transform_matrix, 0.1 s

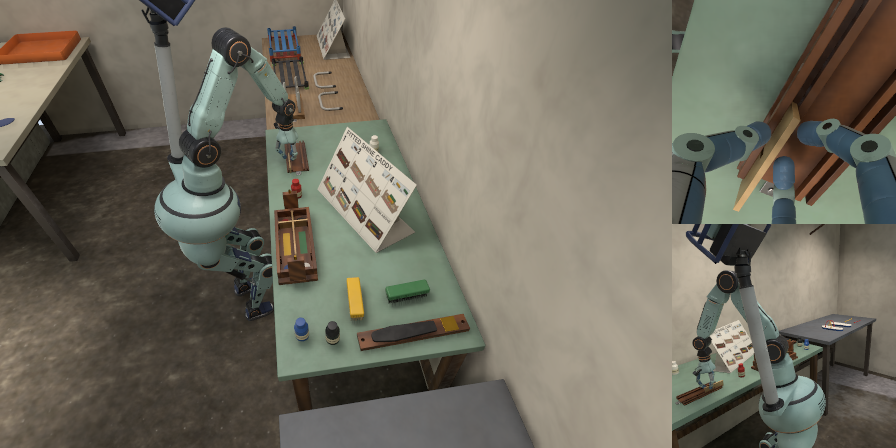R 342 79 43, 1 0 -100, 94 -35 0, 25, tips 0 -20 147, 18 10 147, -18 10 147. Base. Camera -166 -1317 1139, 32 61 -73, 88 -48 -1
matrix: 0.350 0.937 0.006 0.342 0.937 -0.350 0.002 0.079 0.004 0.005 -1.000 0.043; gripper: 0.025; thumb: 0.000 -0.020 0.147; index: 0.018 0.010 0.147; middle: -0.018 0.010 0.147
base: 0.000 0.000 0.000

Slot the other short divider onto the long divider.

matrix: 0.349 0.937 0.006 0.342 0.937 -0.349 0.002 0.079 0.004 0.005 -1.000 0.043; gripper: 0.016; thumb: 0.000 -0.016 0.147; index: 0.013 0.007 0.147; middle: -0.014 0.007 0.147
